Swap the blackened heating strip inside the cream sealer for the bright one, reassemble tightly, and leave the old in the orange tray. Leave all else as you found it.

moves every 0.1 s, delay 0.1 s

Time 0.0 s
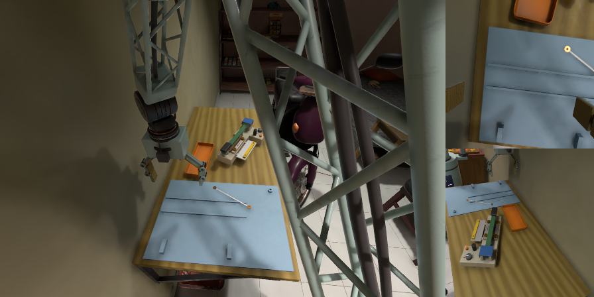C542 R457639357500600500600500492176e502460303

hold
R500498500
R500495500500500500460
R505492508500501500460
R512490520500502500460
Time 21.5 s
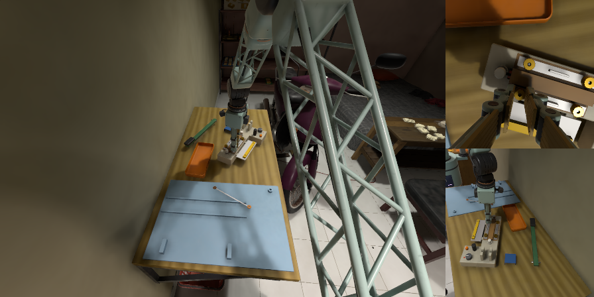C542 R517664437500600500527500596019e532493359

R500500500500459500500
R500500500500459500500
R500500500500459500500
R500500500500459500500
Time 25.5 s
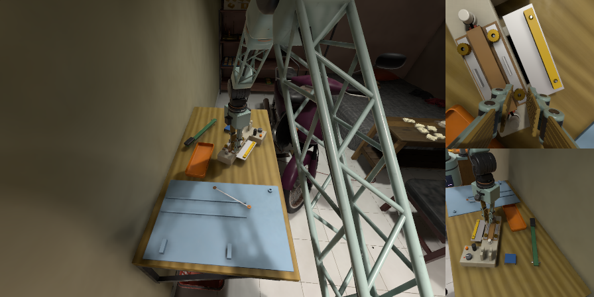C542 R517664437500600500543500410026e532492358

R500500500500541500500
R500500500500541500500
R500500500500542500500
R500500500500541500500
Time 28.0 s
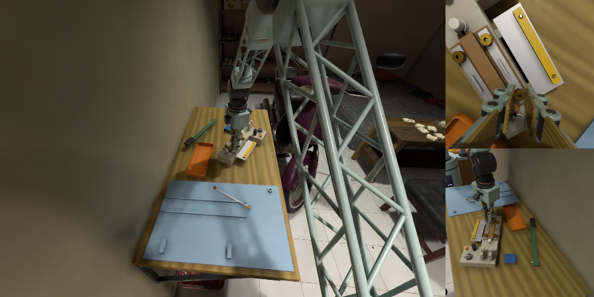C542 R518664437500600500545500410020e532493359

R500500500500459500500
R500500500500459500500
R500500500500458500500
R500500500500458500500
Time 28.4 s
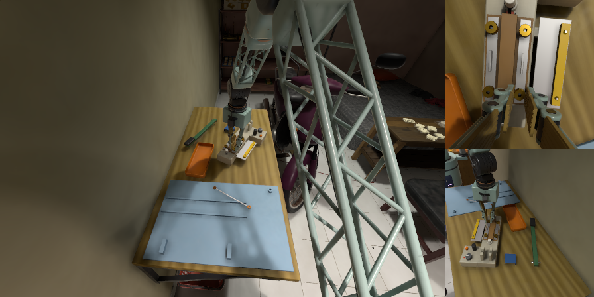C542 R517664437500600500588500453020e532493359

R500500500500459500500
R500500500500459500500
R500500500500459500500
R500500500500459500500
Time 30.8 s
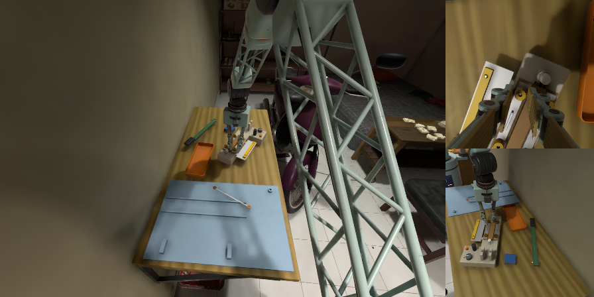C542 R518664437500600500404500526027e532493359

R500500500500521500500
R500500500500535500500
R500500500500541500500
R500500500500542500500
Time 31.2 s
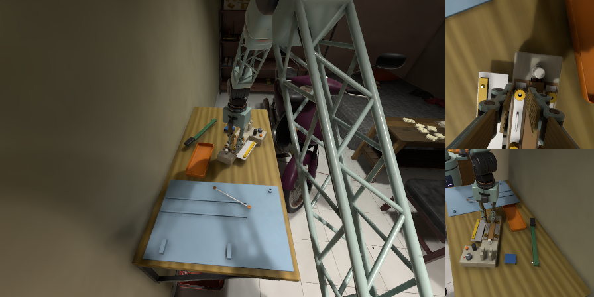C542 R517664437500600500419500559027e532493359

R500500500500541500500
R500500500500541500500
R500500500500541500500
R500500500500541500500
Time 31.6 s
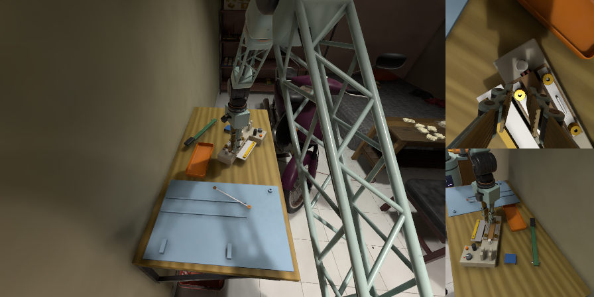C542 R517664437500600500468500595027e532493359

R500500500500542500500
R500500500500542500500
R500500500500541500500
R500500500500541500500
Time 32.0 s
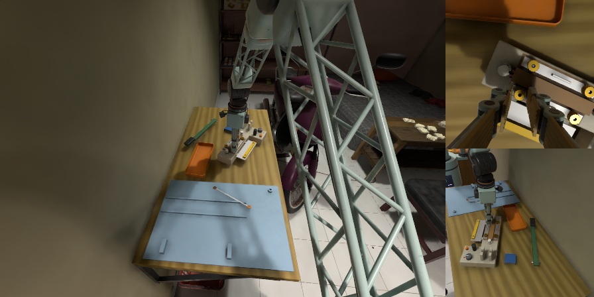C542 R517664437500600500529500596027e532493359

R500500500500541500500
R500500500500541500500
R500500500500541500500
R500500500500541500500
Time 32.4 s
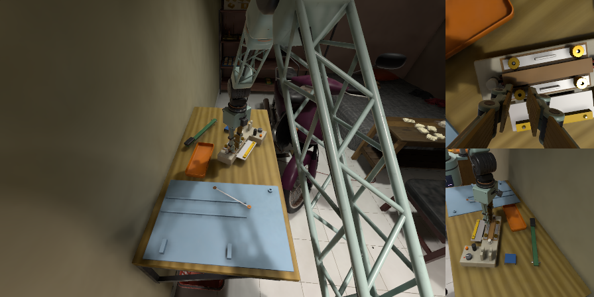C542 R518664437500600500579500561027e532493359

R500500500500542500500
R500500500500542500500
R500500500500541500500
R500500500500541500500
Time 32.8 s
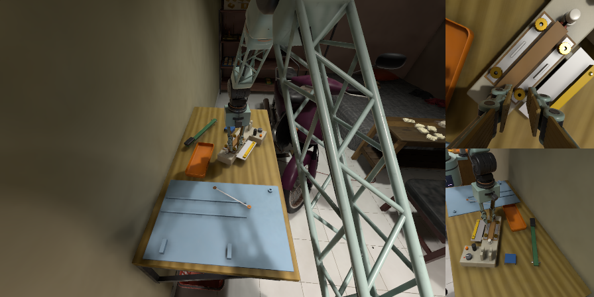C542 R518664437500600500600500503027e532492358

R500500500500541500500
R500500500500541500500
R500500500500541500500
R500500500500541500500
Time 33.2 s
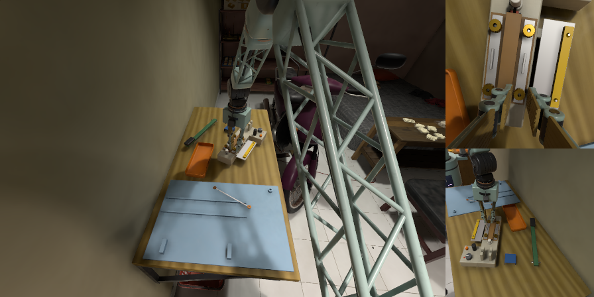C542 R518664437500600500583500445027e532492358

R500500500500541500500
R500500500500541500500
R500501500500541501500
R500501500500542501500
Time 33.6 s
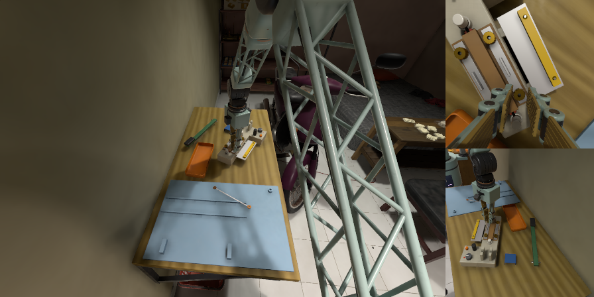C542 R518664437500600500536500407027e532492358

R500500500500542500500
R500499500500541500500
R500500500500541500500
R500500500500541500500
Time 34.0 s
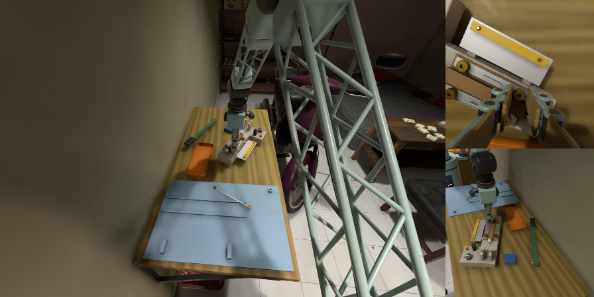C542 R518664437500600500475500403027e532493358

R500500501500541500500
R500500500500541500500
R500500500500534500484
R500500500500518500500
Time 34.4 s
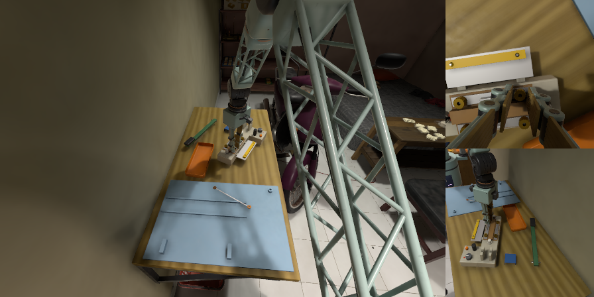C542 R518664437500600500424500435027e532493359

R500500500
hold
hold
hold
R500500500500492500500
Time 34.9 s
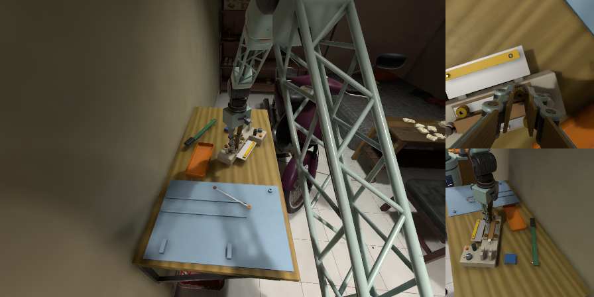C542 R517664437500600500418500442019e532493359

R500500500500476500500
R500500500500463500500
R500500500500459500500
R500500500500459500500
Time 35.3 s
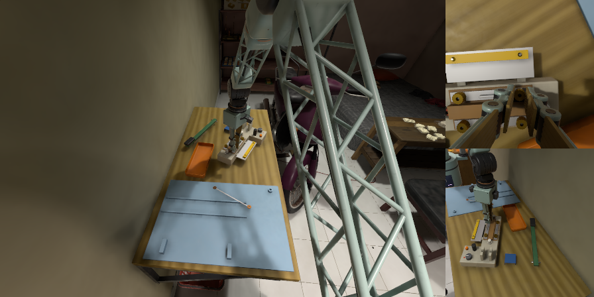C542 R517664437500600500440500420019e532493359

R500500500500459500500
R500500500500459500500
R500500500500458500500
R500500500500458500500
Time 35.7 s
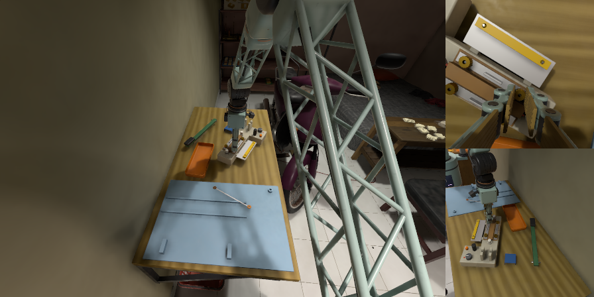C542 R517664437500600500498500400019e532493359

R500500500500459500500
R500500500500459500500
R500500500500459500500
R500500500500459500500
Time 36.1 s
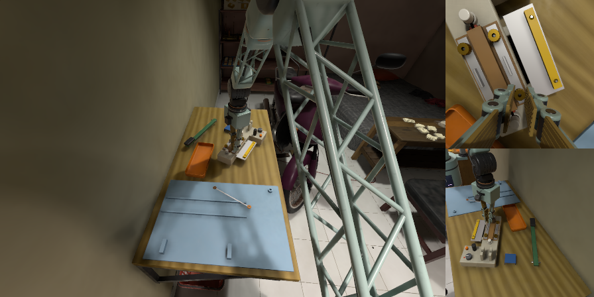C542 R517664437500600500556500417019e532493359

R500500500500458500500
R500500500500458500500
R500500500500459500500
R500500500500459500500
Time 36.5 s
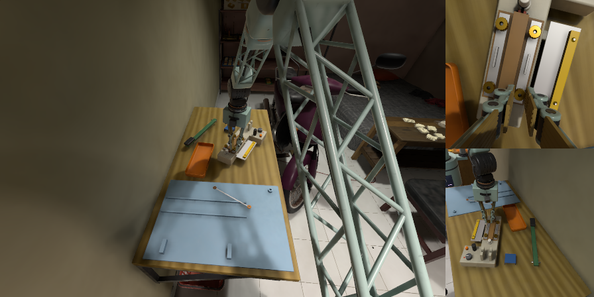C542 R517664437500600500594500466019e532493359

R500500500500459500500
R500500500501459500500
R500500500501459500500
R500500500500458500500
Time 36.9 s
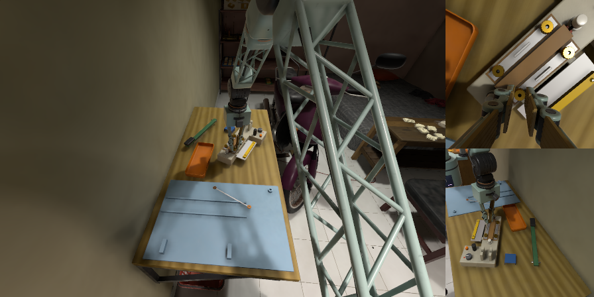C542 R517664437500600500596500526019e532493359

R500500500499458499500
R500500500500459499500
R500500500501459500500
R500500500501459501500
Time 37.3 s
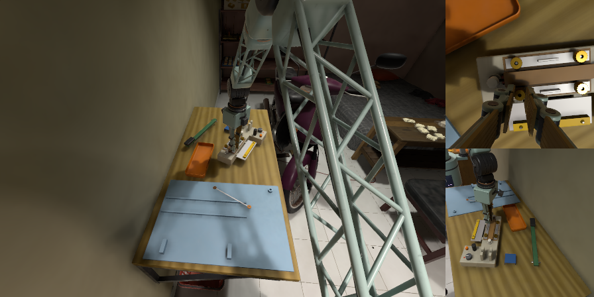C542 R518664437500600499563500578019e532493359

R500500500500459500500
R500500500500459499500
R500500500500459499500
R500500500500459500500
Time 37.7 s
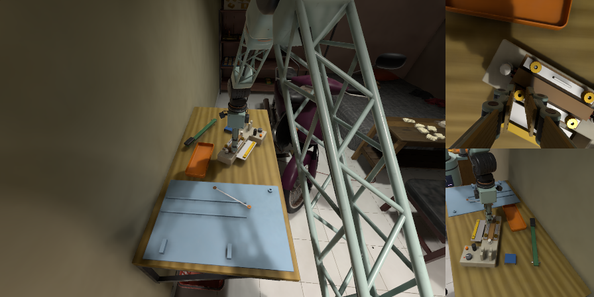C542 R517664437500600500506500600019e532493359

R500500500500458500500
R500500500500458500500
R500500500500459500500
R500500500500459500500
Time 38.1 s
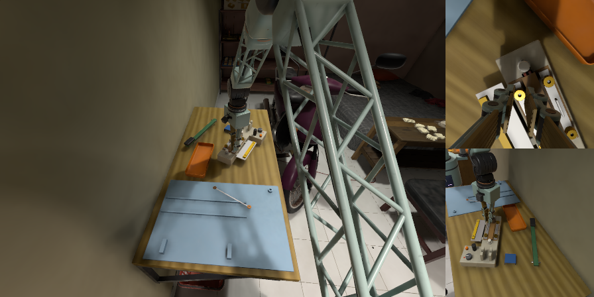C542 R517664437500600500447500585019e532493359

R500500500500459500500
R500500500500459500510
R500500500500469500507
R500500500500486500500
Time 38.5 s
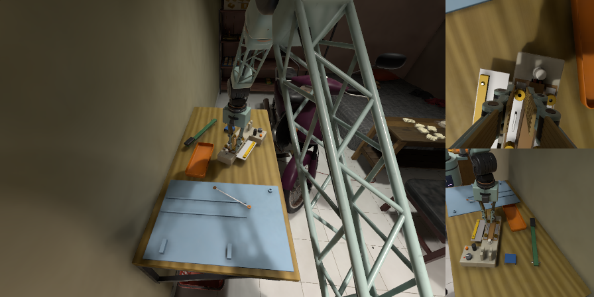C542 R517664437500600500408500538020e532493359

hold
hold
hold
R500500500500517500500
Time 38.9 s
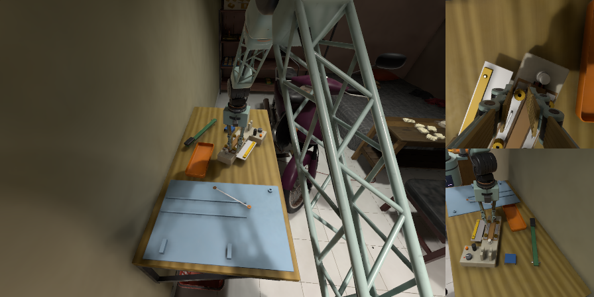C542 R517664437500600500404500526027e532493359

R500500500500535500500
R500500500500542500500
R500500500500542500500
R500500500500541500500
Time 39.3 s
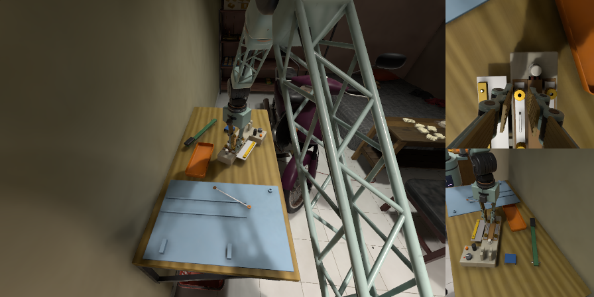C542 R517664437500600500427500568026e532493359

R500500500500541500500
R500500500500541500500
R500500500500542500500
R500500500500541500500
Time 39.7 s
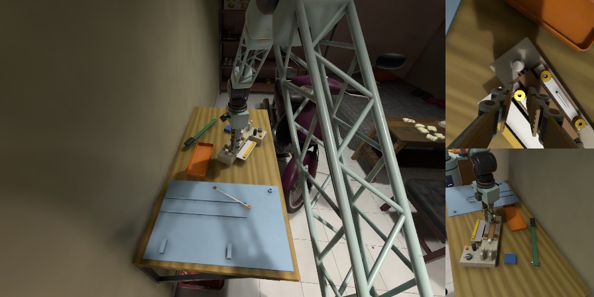C542 R517664437500600500480500598026e532493359

R500500500500541500500
R500500500500541500500
R500500500500542500500
R500500500500541500500
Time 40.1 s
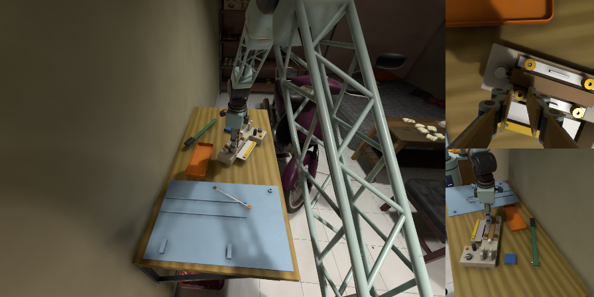C542 R517664437500600500541500591026e532493359

R500500500500541500500
R500500500500541500500
R500500500500541500500
R500500500500541500500
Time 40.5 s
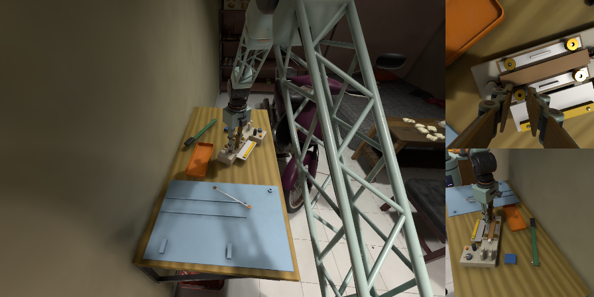C542 R517664437500600500586500551026e532492358

R500500500500542500500
R500500500500542500500
R500500500500541500500
R500500500500541500500
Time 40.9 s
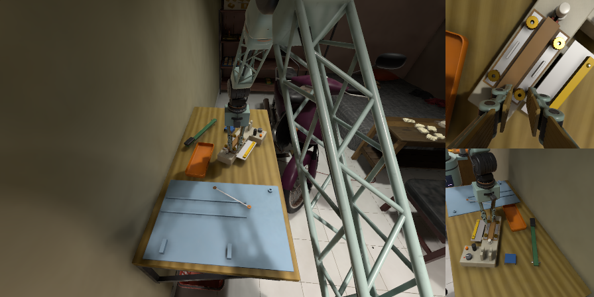C542 R517664437500600500600500491026e532492358

R500500500500541500500
R500500500500541500500
R500501500500541500500
R500501500500541501500
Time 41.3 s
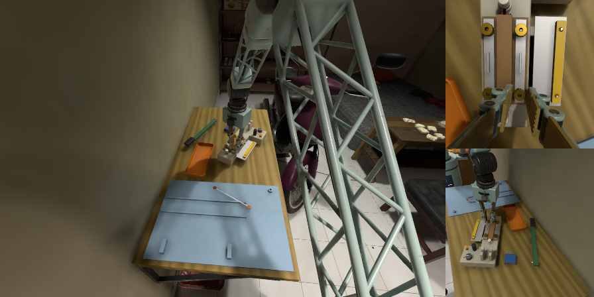C542 R517664437500600500576500435026e532493358

R500500500500541501500
R500499500500542500500
R500500500500542500500
R500500500500541500500
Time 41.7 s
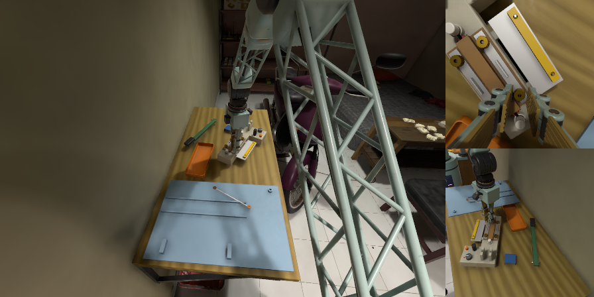C542 R517664437500600500524500403027e532493359

R501500500500541500500
R500500500500541500500
R500500500500541500500
R500500500500541500500
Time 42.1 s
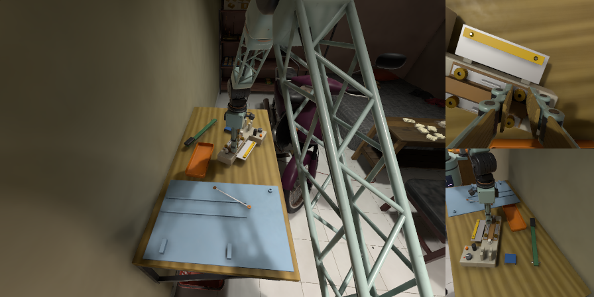C542 R518664437500600500463500407026e532493358

R500500500500541500500
R500500500500537500485
R500500500500521500500
hold
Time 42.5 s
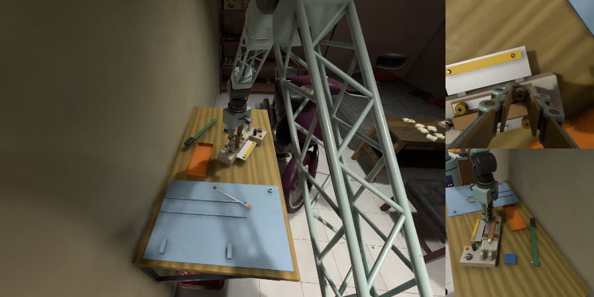C542 R518664437500600500419500441024e532493359

R500500500500500500500
hold
hold
R500500500500495500500
R500500500500479500500
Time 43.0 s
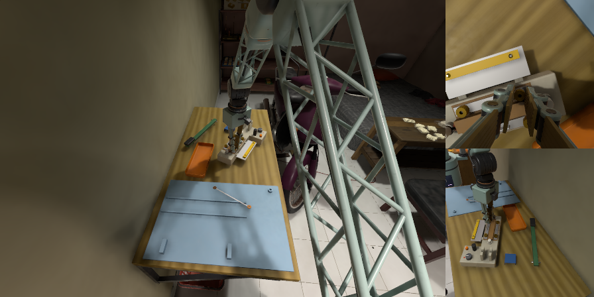C542 R518664437500600500419500442020e532493359

R500500500500465500500
R500500500500459500500
R500500500500459500500
R500500500500459500500
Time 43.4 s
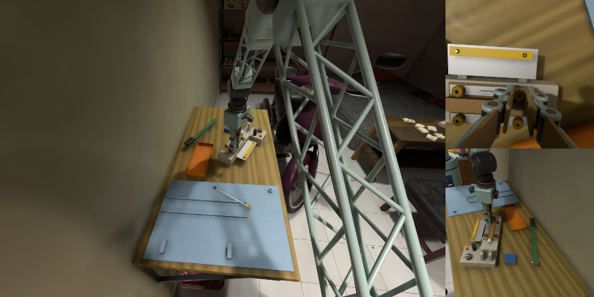C542 R518664437500600500451500413020e532493358

R500500500500459500500
R500500500500459500500
R500500500500459500500
R500500500500458500500
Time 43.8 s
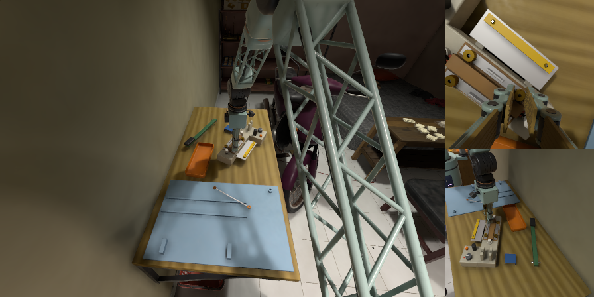C542 R518664437500600500510500401020e532493359

R500500500500458500500
R500500500500459500500
R500500500500459500500
R500500500500458500500
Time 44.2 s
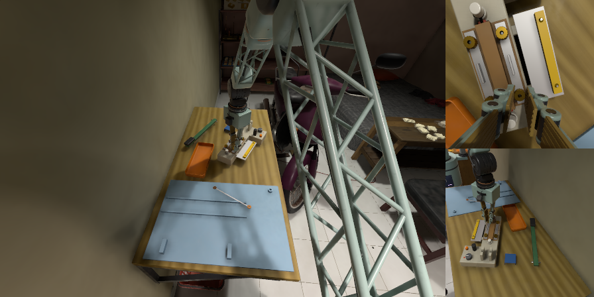C542 R518664437500600500566500425020e532493359

R500500499500459500500
R500500499500459500500
R500500499500459500500
R500500499500459500500
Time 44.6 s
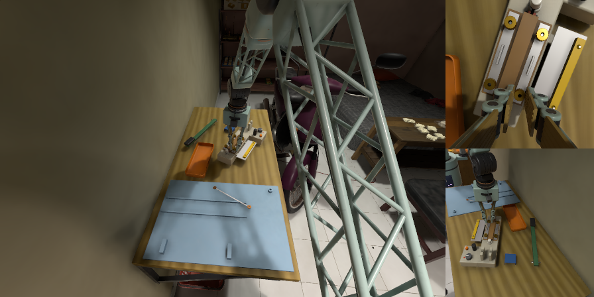C542 R518664437500600500597500477020e532493359

R500500499500458500500
R500500499500458500500
R500500499500459500500
R500500499500459500500
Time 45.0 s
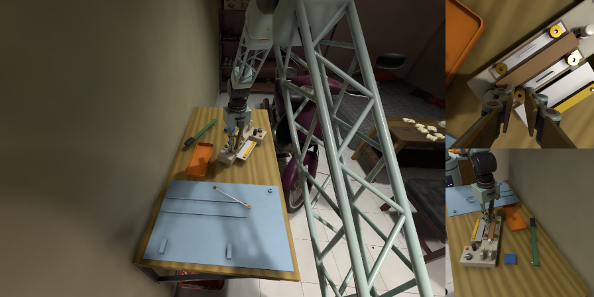C542 R517664437500600500592500539020e532492358

R501500500500459500500
R501500500500459500500
R501500500500459500500
R500500500500458499500
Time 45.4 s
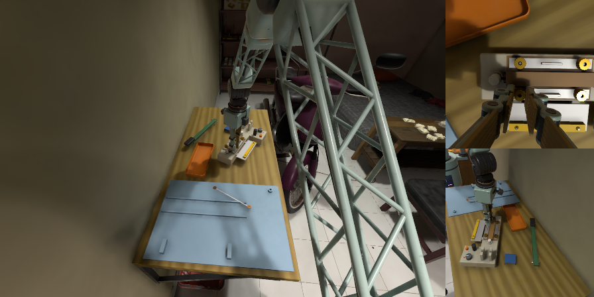C542 R517664437500600500553500585020e532492358

R501500500500459499500
R501500500500459500500
R501500500500459500500
R501500500500458500500
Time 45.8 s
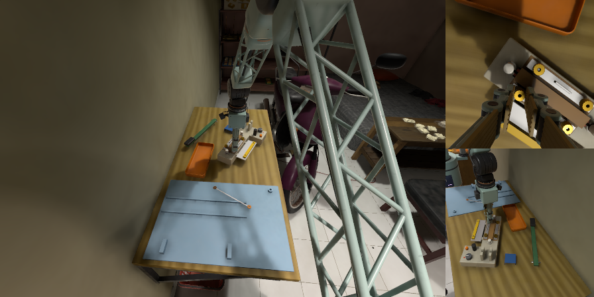C542 R517664437500600500494500600020e532493359

R501500500500458499500
R501500500500459500500
R500500500501459500500
R501500500500459500500
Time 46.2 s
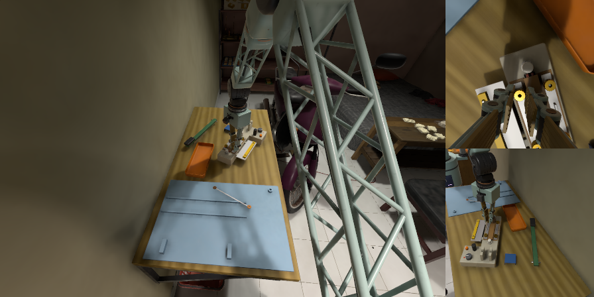C542 R517664437500600500437500578020e533493359

R501500500500458499500
R501500500500466500510
R500500500501483500507
hold
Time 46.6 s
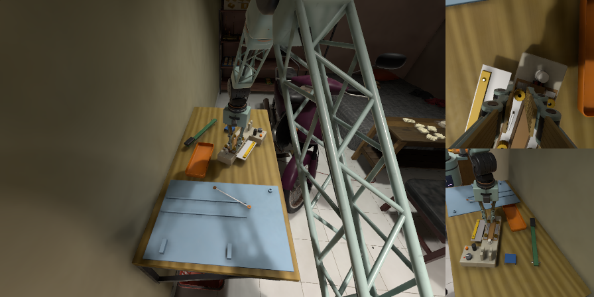C542 R518664437500600500405500530020e533493359

hold
R500500501500508499500
R500500501500524500500
R500500500500537500500
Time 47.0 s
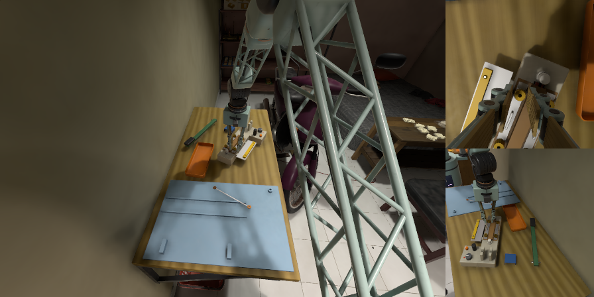C542 R518664437500600500405500531027e532492358

R501500499500541500500
R500500500500542500500
R500500500500542500500
R500500500500541500500
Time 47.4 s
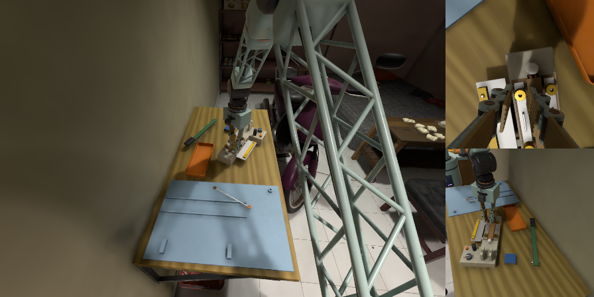C542 R518664437500600500437500578027e532492358

R500500500500541500500
R500500500500541500500
R499500500500542500500
R500500500500542500500
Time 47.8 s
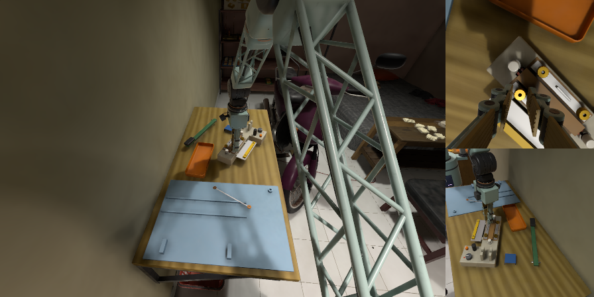C542 R518664437500600500494500600027e532492358

R500500500500541500500
R500500500500541500500
R500500500500541500500
R500500500500541500500
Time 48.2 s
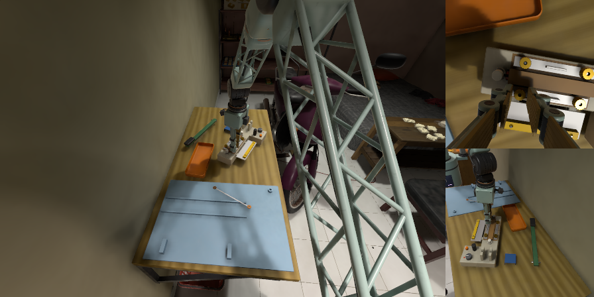C542 R518664437500600500553500585027e532492358

R500500500500541501500
R500500500500542501500
R500500500500542500500
R500500500500541500500
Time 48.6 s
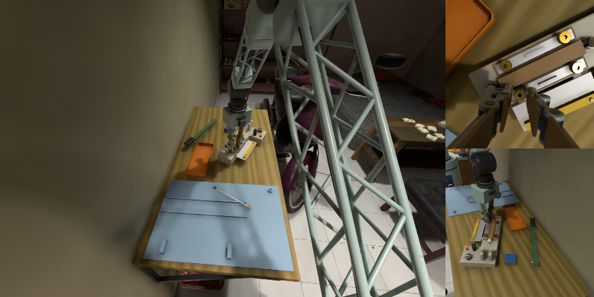C542 R518664437500600500592500538027e532492358

R500501500500541500500
R500500500500541500500
R500500501500541500500
R500500500500541500500
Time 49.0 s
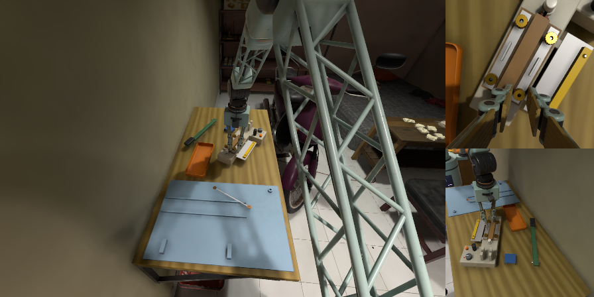C542 R518664437500600500597500477027e532492358

R500500500500541500500
R500500500500541500500
R500500500500542500500
R500501500500542501500
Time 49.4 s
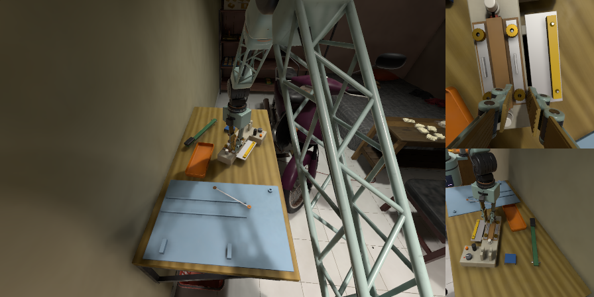C542 R518664437500600500566500425027e532492358

R500500500500541501500
R500500500500541500500
R500500500500541500500
R500500500500541500500
